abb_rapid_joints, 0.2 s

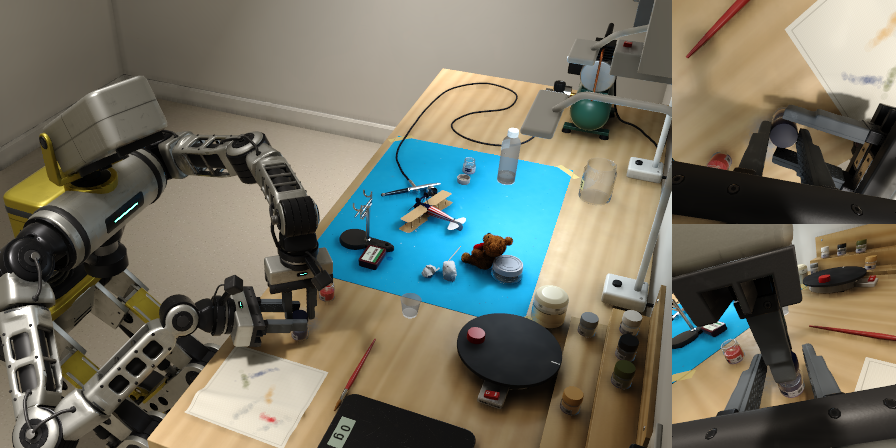R joints 41 39 -37 124 -141 49 23, 515 -65 50, 75 62 -24, 64 -77 0, 40. L joints 110 -11 -100 40 -67 96 0, 520 -60 55, 0 0 -100, -77 -64 0, 30. Torso joints 155. Camera 972 -964 935, -32 76 -56, 92 39 1
T_ROB_R: MoveAbsJ [40.6,39.0,-36.8,123.6,-141.1,49.1,22.6], vmax, fine, tool0;
T_ROB_R: g_MoveTo 39.5;
T_ROB_L: MoveAbsJ [109.8,-10.7,-99.8,39.8,-67.1,96.4,0.1], vmax, fine, tool0;
T_ROB_L: g_MoveTo 29.6;
Set_torso [154.8];

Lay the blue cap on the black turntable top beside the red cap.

T_ROB_R: g_MoveTo 37.4;
T_ROB_L: g_MoveTo 0.2;
